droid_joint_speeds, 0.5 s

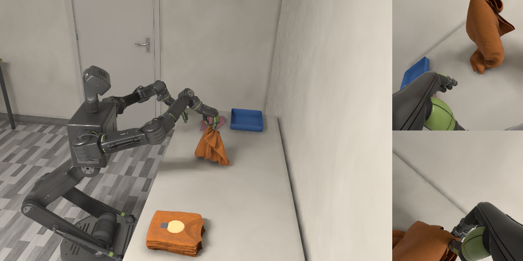R joints 105 0 -81 65 -124 83 -116, 619 68 1026, 21 0 -98, 98 0 21, 0, tips 15 33 124, 21 48 125, 5 49 126, -12 47 122, -27 49 109. L joints 71 66 -42 130 72 -98 53, 413 270 952, 0 0 -100, -100 0 0, 96, tips 15 12 123, 21 -106 124, 4 -106 125, -13 -107 122, -28 -104 102. Torso joints 279. Base. Camera 519 -1486 1827, 1 88 -47, 100 1 4

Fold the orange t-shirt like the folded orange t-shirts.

[0.00, 0.00, 0.00, 0.00, 0.00, 0.00, 0.00, 1.00, 0.000, 0.000, 0.000, 0.000, 0.000, 0.000, 0.000, 0.000, 0.000, 0.000, 0.000, 0.000, 0.000, 0.000, 0.000, 0.00, 0.00, 0.00, 0.00, 0.00, 0.00, 0.00, 0.00, 0.000, 0.000, 0.000, 0.000, 0.000, 0.000, 0.000, 0.000, 0.000, 0.000, 0.000, 0.000, 0.000, 0.000, 0.000, 0.000, 0.000, 0.000, 0.000]
